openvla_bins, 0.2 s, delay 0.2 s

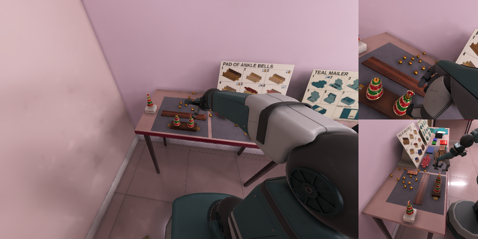R 80 -32 671, -27 63 73, 21 -70 68, 11, tips 18 28 107, 17 66 108, 6 43 74. Base. Camera 579, 0 -70 -71

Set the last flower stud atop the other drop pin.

129 128 127 128 128 127 30 128 128 128 128 128 128 128 128 128 128 128 128
